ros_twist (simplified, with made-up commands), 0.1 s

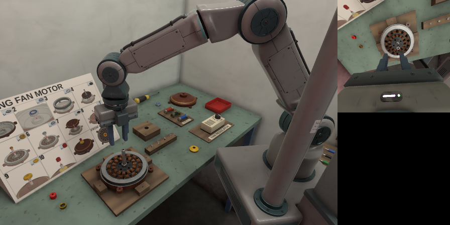R 127 565 180, 4 2 -100, 43 -90 0, 33. Camera -416 515 590, 85 -16 -51, -16 -99 5

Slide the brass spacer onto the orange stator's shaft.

twist: {linear: {x: -0.126, y: 0.115, z: -0.132}, angular: {x: 0.07, y: -0.08, z: 0.40}}
gripper: {position: 0.033}
